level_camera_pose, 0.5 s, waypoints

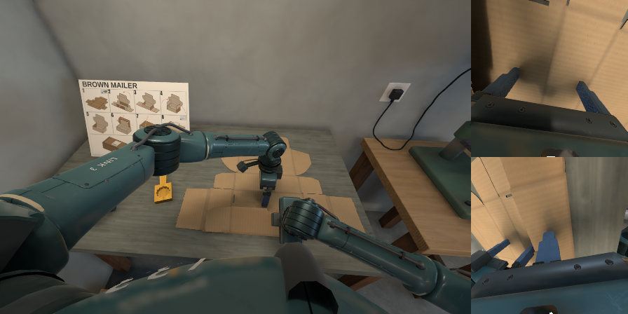R 139 547 269, 2 90 43, -6 43 -90, 0. L 102 574 404, 0 100 0, 8 0 100, 110. Base. Head 15 46. Camera 589, 0 72 70, 100 0 0
R535637317502590543494543410000 L526644351500600500508500600110 B500500500 E500500

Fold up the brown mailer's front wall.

R535635315501593536494536407000 L525646351500600500508500600110
